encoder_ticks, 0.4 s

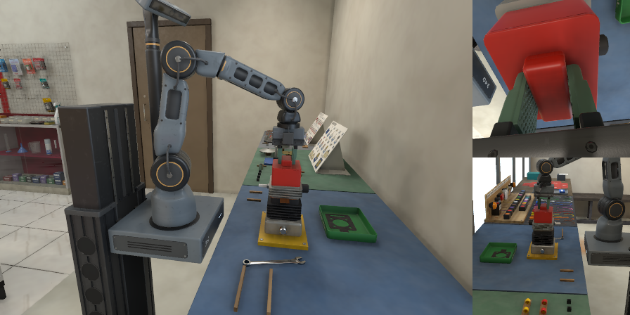R joints -17 0 113 0 66 -73, 406 104 247, 0 -1 -100, 100 0 0, 31. Torso joints 520. Base. Camera 382 -715 456, -16 96 -25, 99 17 1
1856,2051,3338,2044,2802,1216,31,520,0,0,2048

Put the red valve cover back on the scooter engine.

1856,2051,3337,2044,2803,1217,60,520,0,0,2048
